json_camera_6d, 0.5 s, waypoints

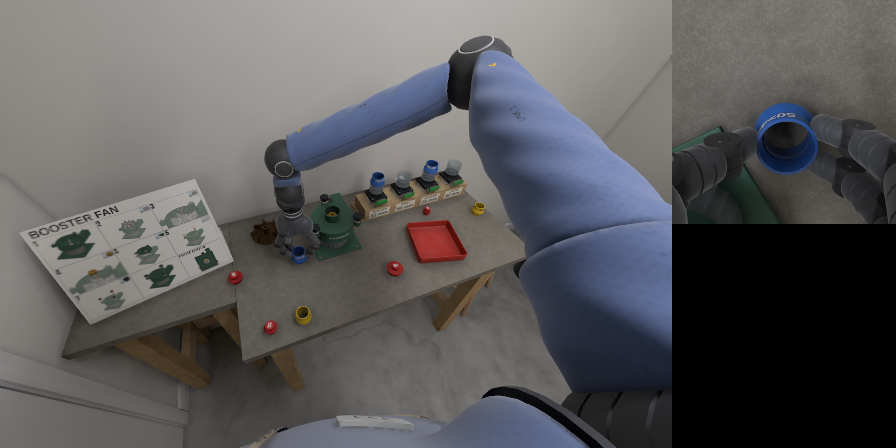R -126 92 854, -1 69 73, -99 -12 11, 36, tips 0 -30 176, 15 29 177, -15 29 177. Base. Camera 1537, 0 -69 -73
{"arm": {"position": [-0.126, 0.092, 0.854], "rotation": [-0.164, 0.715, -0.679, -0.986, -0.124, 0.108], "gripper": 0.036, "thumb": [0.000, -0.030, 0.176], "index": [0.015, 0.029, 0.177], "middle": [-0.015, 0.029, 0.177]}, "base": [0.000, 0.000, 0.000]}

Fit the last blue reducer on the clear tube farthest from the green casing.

{"arm": {"position": [-0.104, -0.025, 0.749], "rotation": [-0.124, 0.721, -0.681, -0.992, -0.094, 0.082], "gripper": 0.022, "thumb": [0.000, -0.011, 0.170], "index": [0.015, 0.014, 0.173], "middle": [-0.015, 0.015, 0.173]}, "base": [0.000, 0.000, 0.000]}
